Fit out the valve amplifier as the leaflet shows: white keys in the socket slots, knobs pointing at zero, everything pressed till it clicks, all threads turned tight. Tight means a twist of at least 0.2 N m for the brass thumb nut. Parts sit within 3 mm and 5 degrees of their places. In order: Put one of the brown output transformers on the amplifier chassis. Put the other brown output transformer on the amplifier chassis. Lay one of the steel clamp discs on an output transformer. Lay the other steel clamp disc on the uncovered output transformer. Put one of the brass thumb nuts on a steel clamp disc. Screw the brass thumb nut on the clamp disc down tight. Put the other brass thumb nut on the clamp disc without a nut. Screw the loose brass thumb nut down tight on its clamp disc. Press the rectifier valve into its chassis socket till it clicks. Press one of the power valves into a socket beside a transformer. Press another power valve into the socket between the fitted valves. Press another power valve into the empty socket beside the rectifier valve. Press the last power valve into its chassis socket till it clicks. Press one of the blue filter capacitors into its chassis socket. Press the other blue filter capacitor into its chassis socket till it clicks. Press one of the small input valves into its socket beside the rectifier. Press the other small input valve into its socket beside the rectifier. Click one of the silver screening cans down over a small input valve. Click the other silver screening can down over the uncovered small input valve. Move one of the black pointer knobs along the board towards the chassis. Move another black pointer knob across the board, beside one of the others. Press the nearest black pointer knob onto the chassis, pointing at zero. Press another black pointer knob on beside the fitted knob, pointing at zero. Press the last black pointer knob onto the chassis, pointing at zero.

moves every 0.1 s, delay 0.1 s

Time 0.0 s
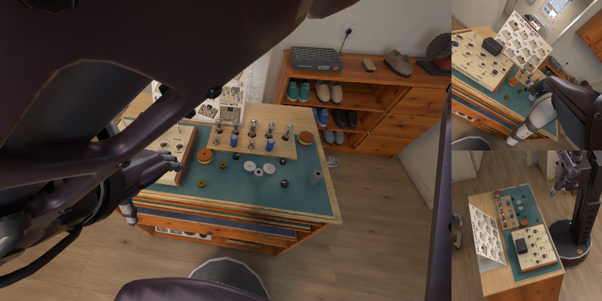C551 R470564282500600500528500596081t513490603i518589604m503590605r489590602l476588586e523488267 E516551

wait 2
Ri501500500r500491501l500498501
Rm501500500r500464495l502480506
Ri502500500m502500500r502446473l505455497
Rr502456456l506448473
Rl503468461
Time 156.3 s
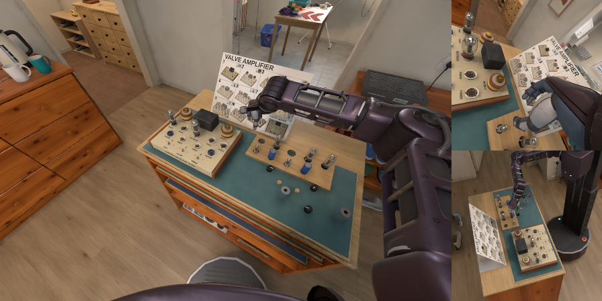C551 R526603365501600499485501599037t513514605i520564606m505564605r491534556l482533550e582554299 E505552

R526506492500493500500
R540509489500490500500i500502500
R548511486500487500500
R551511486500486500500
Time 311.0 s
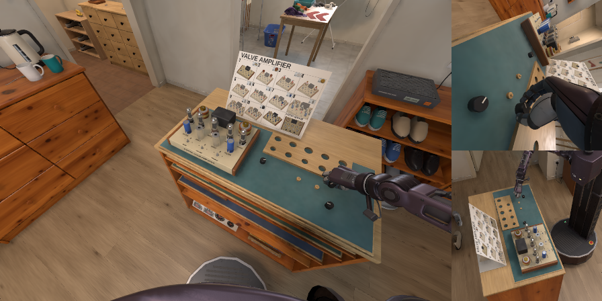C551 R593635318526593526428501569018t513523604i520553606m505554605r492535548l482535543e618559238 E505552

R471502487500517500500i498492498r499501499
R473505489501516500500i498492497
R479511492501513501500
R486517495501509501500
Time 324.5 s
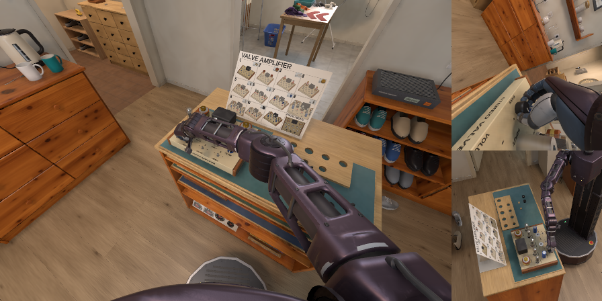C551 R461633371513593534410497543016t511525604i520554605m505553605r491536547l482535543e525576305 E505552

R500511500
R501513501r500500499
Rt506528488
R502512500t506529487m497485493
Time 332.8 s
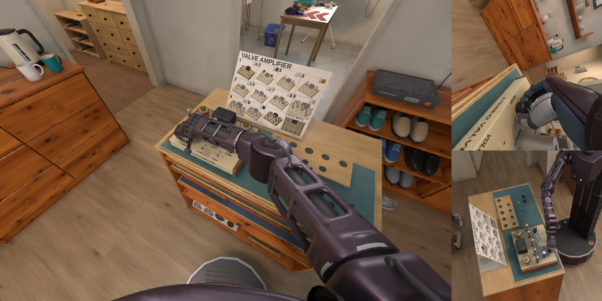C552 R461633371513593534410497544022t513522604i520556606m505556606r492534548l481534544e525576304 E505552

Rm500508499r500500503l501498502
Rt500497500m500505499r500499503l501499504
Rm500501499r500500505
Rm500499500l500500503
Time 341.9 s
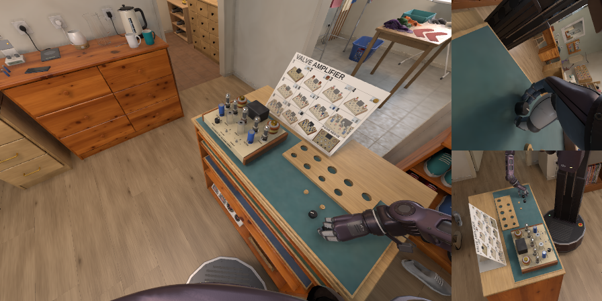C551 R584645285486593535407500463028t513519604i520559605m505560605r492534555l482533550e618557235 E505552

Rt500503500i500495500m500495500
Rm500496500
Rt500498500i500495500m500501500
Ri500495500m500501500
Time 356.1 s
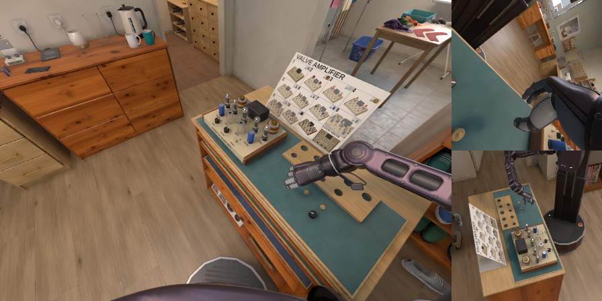C551 R561628315483593534410499457036t512515605i520564605m506563605r492534555l482533550e614563257 E505552

R524504472500479500500e504494490
R524504473500479500500
R524504472500479499500
R521507475500482499500
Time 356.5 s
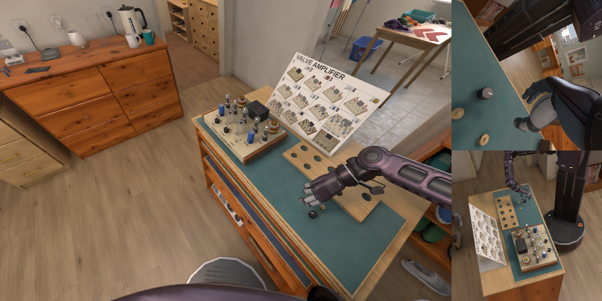C551 R570629304474593528426499432036t512515605i520564605m506563605r492534555l482533550e615561252 E505552

R515512482500487499500
R509513489500492499500
hold
R500502499
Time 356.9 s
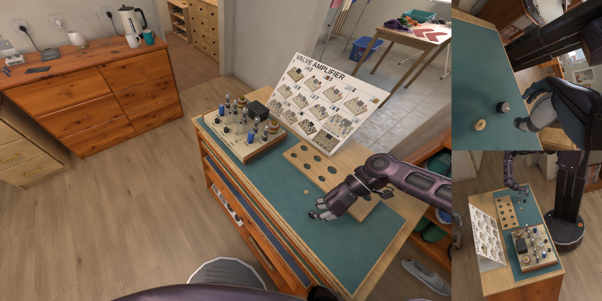C551 R576634297470593524439500421036t512515605i520564605m506563605r492534555l482533550e616562251 E505552

R499500500499500500500
hold
R499500500500500500500
R499498500
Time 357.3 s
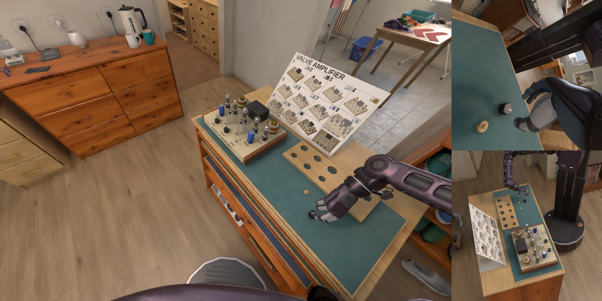C551 R576634297470593523439500421036t512515605i520564605m506563605r492534555l482533550e615562251 E505552

R499488500
R499475500
R499463500
R499457499e504484491
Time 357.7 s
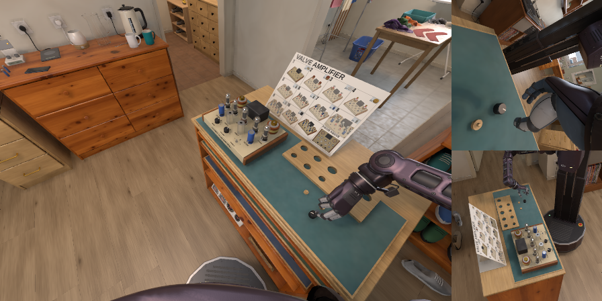C551 R576625297470593523439500421036t512515605i520564605m506563605r492534555l482533550e616559248 E505552

R498460500
R498467500
R499473500
R499473501
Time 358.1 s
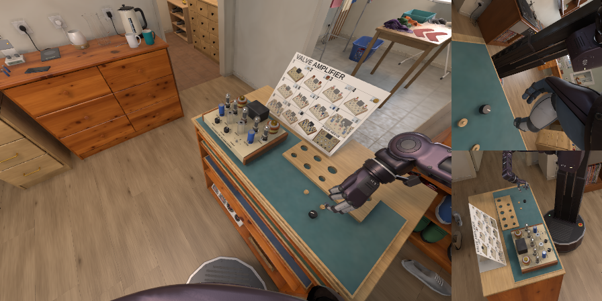C551 R576611297471593523439500421036t512515605i520564605m506563605r492534555l482533550e617551246 E505552

R499474500
R499478500e497472503
R499488500e498481502
hold
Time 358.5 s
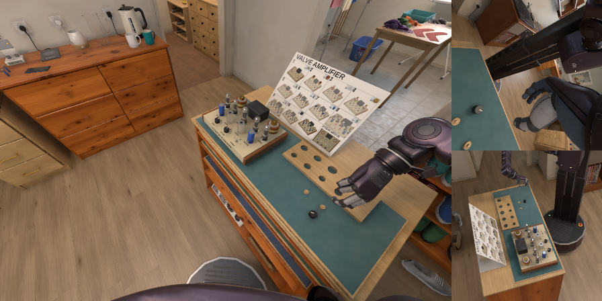C551 R576602297470593523439500421036t512515605i520564605m506563605r492534555l482533550e617541247 E505552

hold
hold
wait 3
R498499500
hold
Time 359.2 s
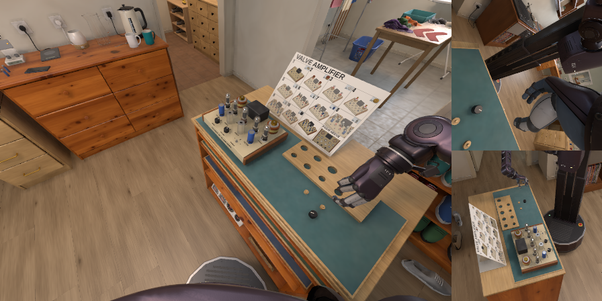C551 R576602297470593523439500421036t512515605i520564605m506563605r492534555l482533550e617541247 E505552

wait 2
B501501499
B503505498
B507511495
B511518491
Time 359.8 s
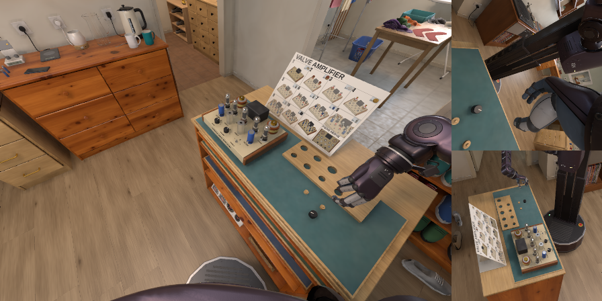C551 R576602297470593523439500421036t512515605i520564605m506563605r492534555l482533550e615541248 E505552

B515524488
B518529486
B522534484
B525539481
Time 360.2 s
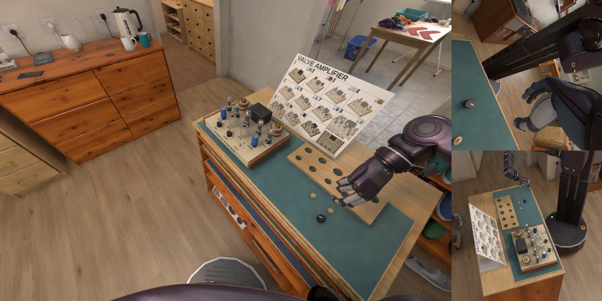C551 R576602297470593523439500421036t512515605i520564605m506563605r492534555l482533550e615541248 E505552

B529544478
B531548476
B533551475
B535553474
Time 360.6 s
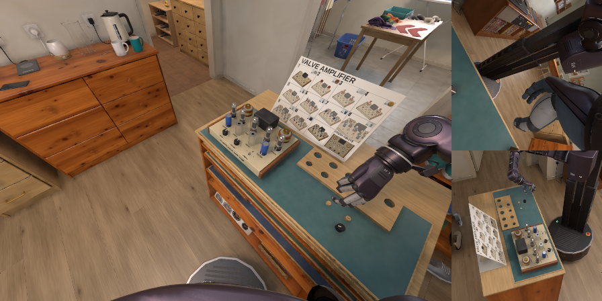C551 R576602297470593523439500421036t512515605i520564605m506563605r492534555l482533550e614541248 E505552

B537556472
B538558471
B539559471
B539559471
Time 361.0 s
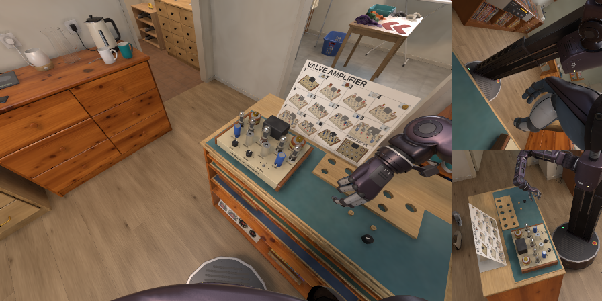C551 R576602297470593523439500421036t512515605i520564605m506563605r492534555l482533550e614541248 E505552

B539560471
B539559471
B538557472
B537556472
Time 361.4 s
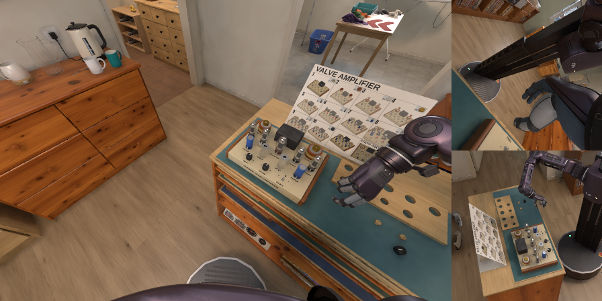C551 R576602297470593523439500421036t512515605i520564605m506563605r492534555l482533550e614541248 E505552

B534552474
B532549476
B529545478
B526541480
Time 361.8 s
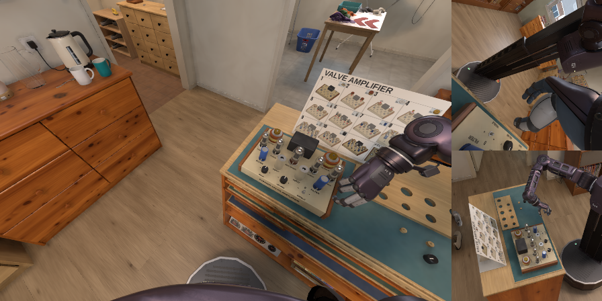C551 R576602297470593523439500421036t512515605i520564605m506563605r492534555l482533550e615541247 E505552

B523536482
B521532484
B517526487
B513521490
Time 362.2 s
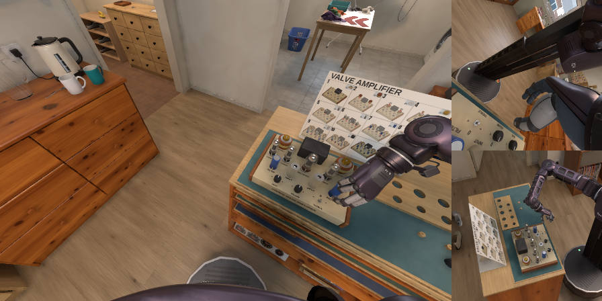C551 R576602297470593523439500421036t512515605i520564605m506563605r492534555l482533550e616541247 E505552

B509514493
B505508496
hold
hold
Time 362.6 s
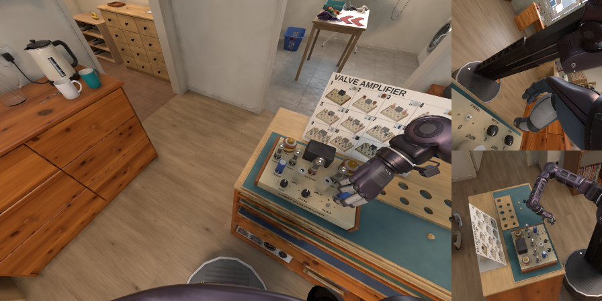C552 R576602297470593523439500421036t512515605i520564605m506563605r492534555l482533550e617541246 E505552

hold
hold
hold
E495500
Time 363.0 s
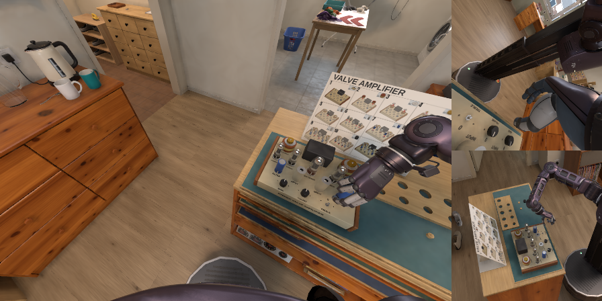C551 R576602297470593523439500421036t512515605i520564605m506563605r492534555l482533550e617541247 E505552

E475499
E444498
E410497
E384497
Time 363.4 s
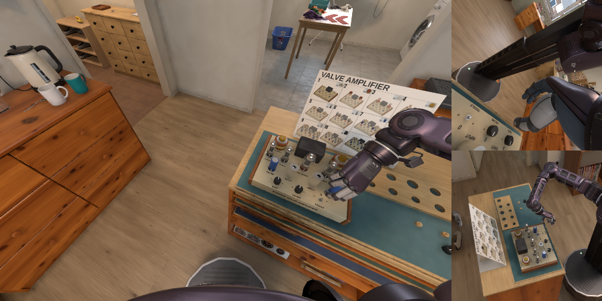C551 R566602307467593519451500413036t512515605i520564605m506563605r492534555l482533550e613541263 E496552

E371497
E373497
E391497
E422497
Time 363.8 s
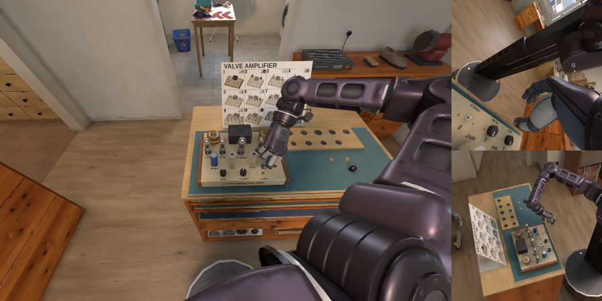C550 R518603329462593499502500400036t512515605i520564605m506563605r492534555l482533550e581541316 E465551

hold
hold
hold
hold
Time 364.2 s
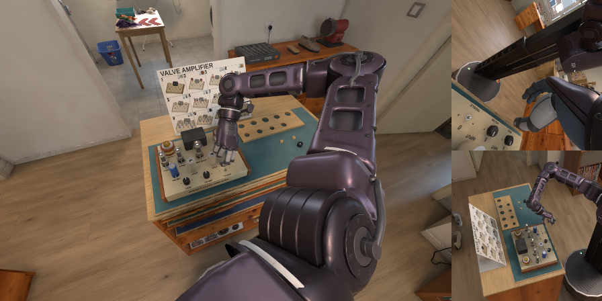C550 R498603331463593492523500403036t512515605i520564605m506563605r492534555l482533550e562542331 E454550

hold
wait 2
B499499500
B497495502
B493490505
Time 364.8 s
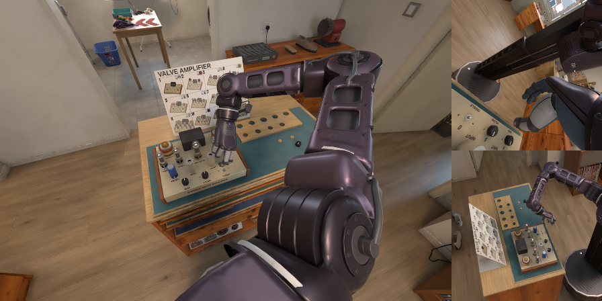C550 R498603331464593491523500403036t512515605i520564605m506563605r492534555l482533550e563542331 E454550

B489484508
B485478511
B481472513
B477467515
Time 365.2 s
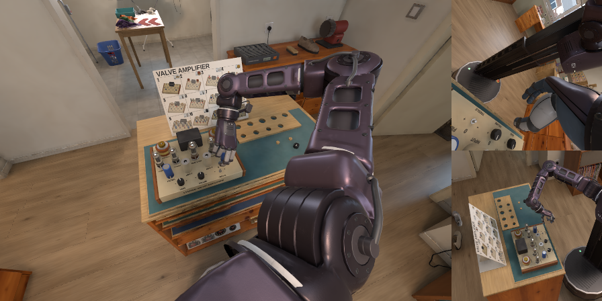C550 R498603331464593491523500403036t512515605i520564605m506563605r492534555l482533550e564542332 E454550

B474463518
B472459520
B469454522
B466450524
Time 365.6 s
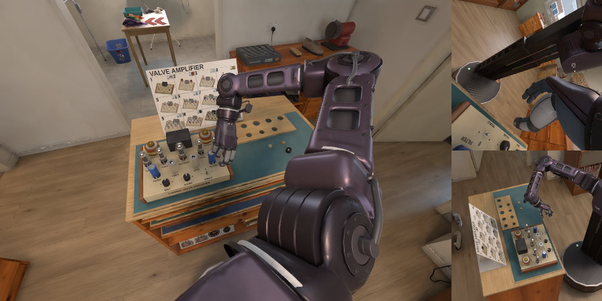C550 R498603331464593491523500403036t512515605i520564605m506563605r492534555l482533550e565542332 E454550

B465448524
B464445525
B462443527
B461442528
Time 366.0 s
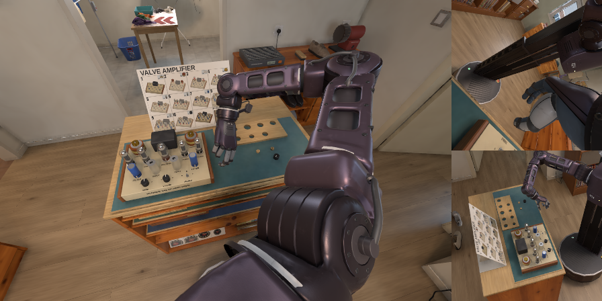C550 R498603331463593491523500403036t512515605i520564605m506563605r492534555l482533550e565542332 E454550

B460441529
B461441528
B461441528
B461442527
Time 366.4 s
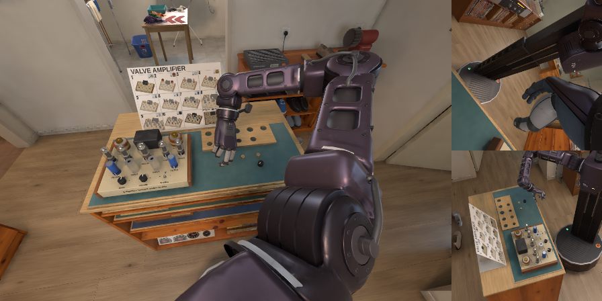C550 R498603331463593491523500403036t512515605i520564605m506563605r492534555l482533550e565542332 E454550

B462444526
B464446526
B466449525
B467451524
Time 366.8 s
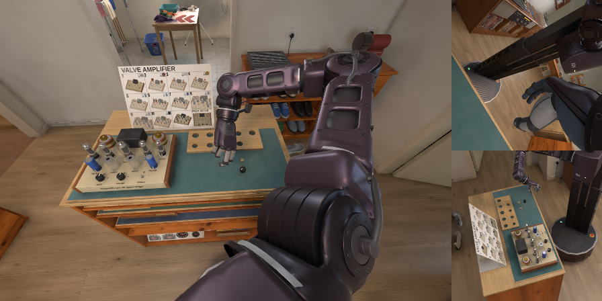C550 R497603331463593491523500403036t512515605i520564605m506563605r492534555l482533550e564542332 E454550

B470455521
B472459519
B475464517
B478469515
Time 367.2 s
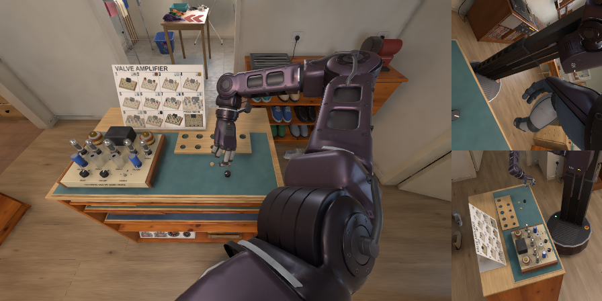C550 R497603330463593491523500403036t512515605i520564605m506563605r492534555l482533550e563542331 E454550

B482474513
B486479510
B490484507
B493491504
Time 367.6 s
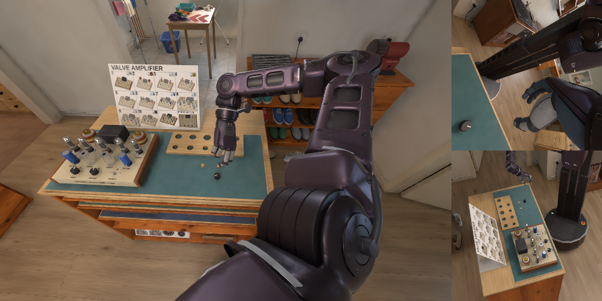C550 R497603330463593491523500403036t512515605i520564605m506563605r492534555l482533550e562542331 E454550

hold
hold
hold
hold
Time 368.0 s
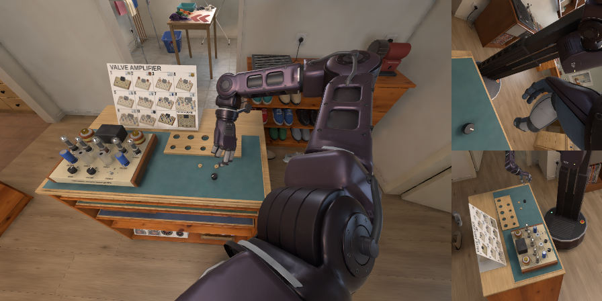C550 R497603330464593492523500403036t512515605i520564605m506563605r492534555l482533550e562542331 E454550

hold
hold
hold
hold
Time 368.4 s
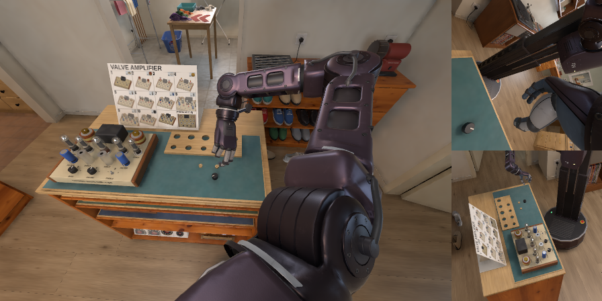C550 R498603331463593491523500403036t512515605i520564605m506563605r492534555l482533550e562542331 E454550

hold
hold
E502500
E519498
E548494
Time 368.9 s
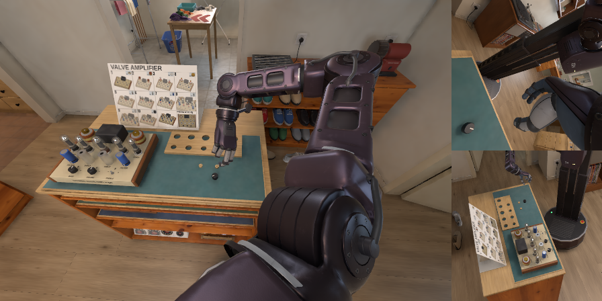C550 R498603331463593492522500403036t512515605i520564605m506563605r492534555l482533550e563542330 E454550

E580489
E602486
E606486
E591488
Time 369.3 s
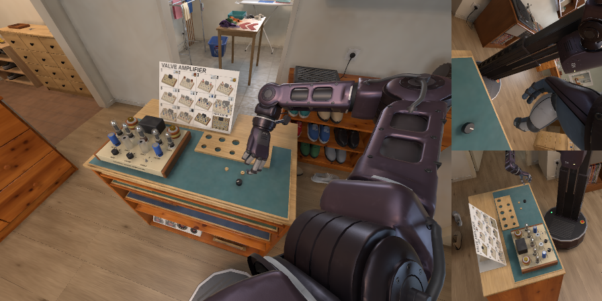C547 R531604325463593504489500401036t512515605i520564605m506563605r492534555l482533550e592542304 E473548

E559492
hold
hold
hold
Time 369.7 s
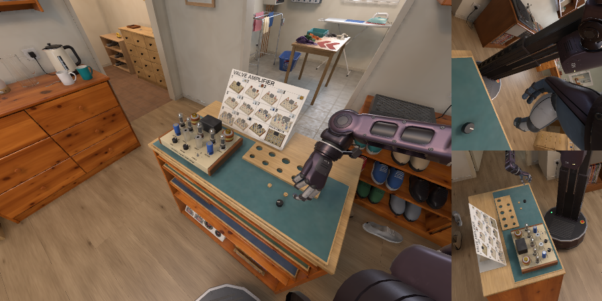C545 R554604314465593514464500407036t512515605i520564605m506563605r492534555l482533550e608543277 E488546

hold
hold
hold
R499512504500502500500
R499525510500504500500e496509510
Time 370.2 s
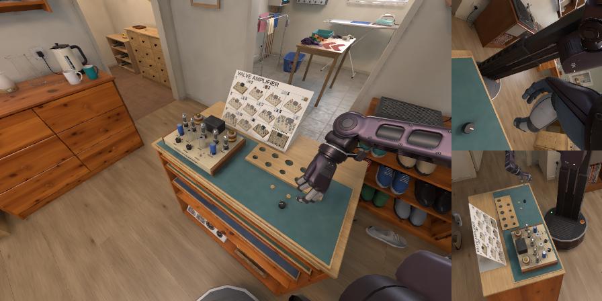C545 R555606314465593514462500407036t512515605i520564605m506563605r492534555l482533550e608543278 E489546

R499537515500505500500e493515516
R499544517500506500500e492518517
R499547518501507500500
R499546518501507500500
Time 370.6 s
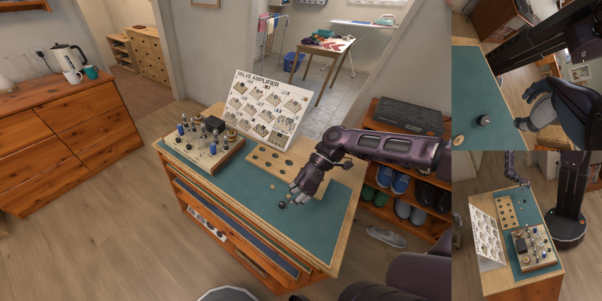C545 R555623321466593516455499411036t512515605i520564605m506563605r492534555l482533550e604549285 E489546

R499539513501505499500
R499529507501503499500
R500516502e500520497
hold
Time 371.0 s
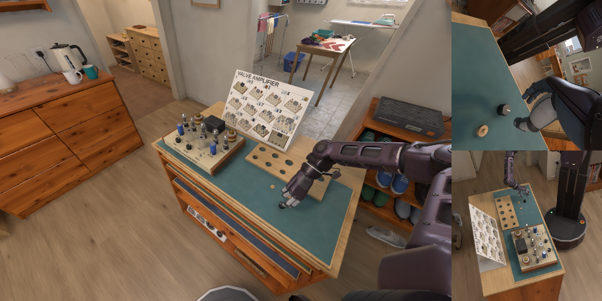C545 R555636325467593518451500413036t512515605i520564605m506563605r492534555l482533550e600556290 E489546

hold
hold
hold
hold
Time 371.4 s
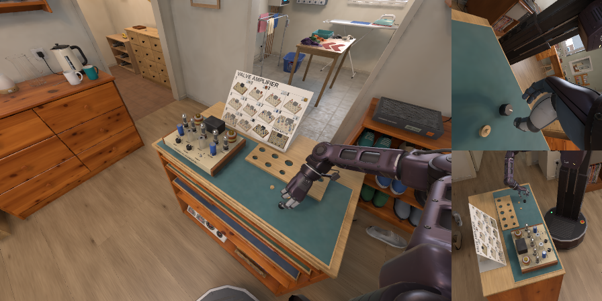C545 R555636325468593519451500413036t512515605i520564605m506563605r492534555l482533550e601558289 E489546

R498513500500499500500t500501500
R498525501500498500500t501506499i500498500m500498500l500500499
R498529501t500502500
R498524500t500505499i500498500m500498500
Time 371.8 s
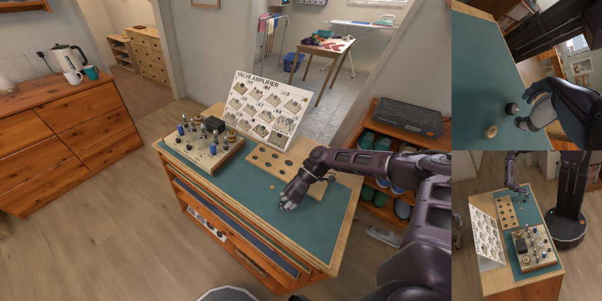C545 R555644325467593518452500412031t513518604i520563605m505562605r492534555l482533550e598562292 E489546

R499513499t500499500m500500501
R499504499
Rl500500501
Rt500503500i500496500m500494499
Rm500494499
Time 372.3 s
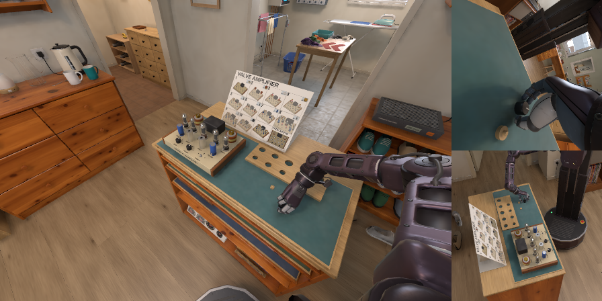C545 R555648325467593518452500412031t513518604i520562605m506562606r492534555l482533550e597564293 E489546

Rt500504500i500496500m500494499
Rt500503500i500496500m500495500
Rt500503500i500496500m500496500
Rt500498500i500496500m500501500
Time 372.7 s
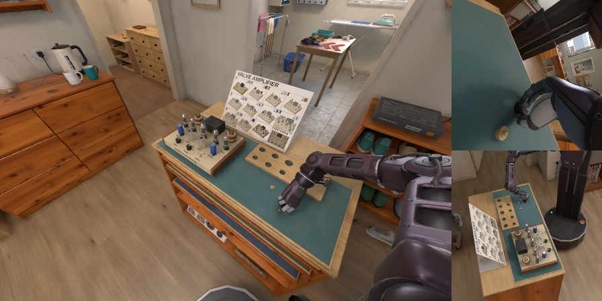C545 R555648325467593518452500412022t513521604i520556605m506555605r492534555l482533550e597564293 E489546

Rt500501500i499500500m500499500
Rt500507499i499498500m500497499r500500499l501500499
Rt501513497i499496499m499494498r500500497l501500498
Rt501508498i500497499m500496498
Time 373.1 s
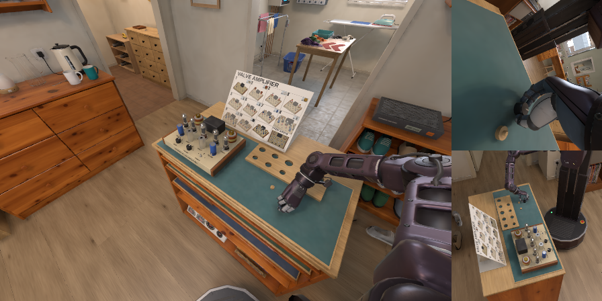C545 R555648325467593518452500412021t513522604i519555606m506554605r492534555l482533550e597564293 E489546

Rt501508498i500496499m500495498l501500498
Rr500500498l501500498
Rt500509498i499495498m500494498r500500498
Rt500510498r500500498l500500498
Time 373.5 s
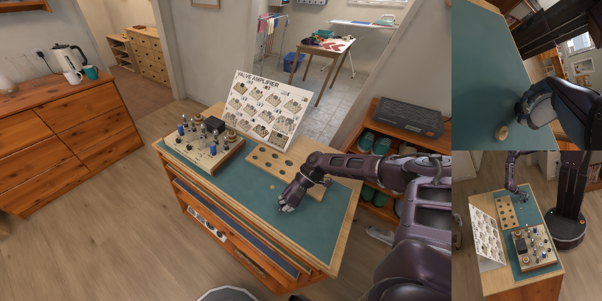C545 R555648325467593518452500412019t513523604i520555605m506554605r492534552l483533547e597564293 E489546

Ri499495499r500500498l500500498
Rt501511497r500500498l500500498
R498493500500501500500m499494498r500500498l500500498
R495480502500503500500t501511497r500501498l500501498
